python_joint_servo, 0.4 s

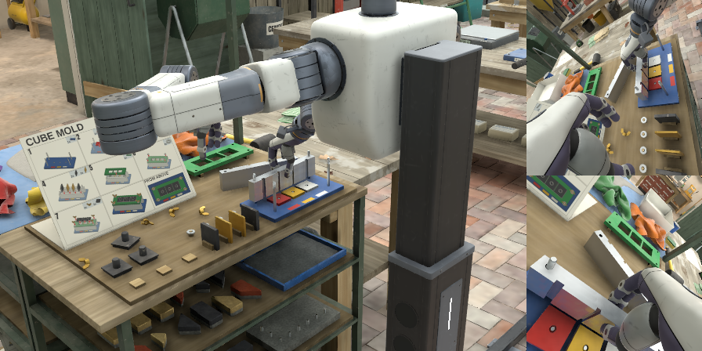R joints 13 24 -46 119 -2 -84 48, 449 -85 85, 2 -1 -100, 100 5 2, 17, tips 15 30 124, 23 62 125, 8 62 125, -10 43 56, -22 42 51. L joints 74 81 -82 136 84 -50 -3, 385 210 263, 0 0 -100, -53 85 0, 61, tips 15 -9 125, 24 -85 126, 6 -84 126, -10 -40 66, -22 -39 60. Torso joints 817. Base. Camera -837 1092 861, 69 -59 -41, -67 -75 -4
right.servo_j([0.232, 0.418, -0.810, 2.079, -0.036, -1.473, 0.839])
right.gripper.move(0.017)
right.move_thumb(0.015, 0.030, 0.124)
right.move_index(0.023, 0.062, 0.125)
right.move_middle(0.008, 0.062, 0.125)
right.move_ring(-0.010, 0.043, 0.056)
right.move_little(-0.022, 0.042, 0.051)
left.servo_j([1.296, 1.410, -1.432, 2.374, 1.473, -0.864, -0.056])
left.gripper.move(0.061)
left.move_thumb(0.015, -0.009, 0.125)
left.move_index(0.024, -0.085, 0.126)
left.move_middle(0.006, -0.084, 0.126)
left.move_ring(-0.010, -0.040, 0.066)
left.move_little(-0.022, -0.039, 0.060)
torso.move(0.817)
base.move(0.000, 0.000, 0.000)

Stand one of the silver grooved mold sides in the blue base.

right.servo_j([0.224, 0.421, -0.817, 2.061, -0.045, -1.446, 0.846])
right.gripper.move(0.002)
right.move_thumb(0.016, 0.059, 0.112)
right.move_index(0.021, 0.048, 0.119)
right.move_middle(0.006, 0.047, 0.118)
right.move_ring(-0.011, 0.042, 0.056)
right.move_little(-0.021, 0.042, 0.051)
left.servo_j([1.296, 1.412, -1.432, 2.375, 1.472, -0.863, -0.056])
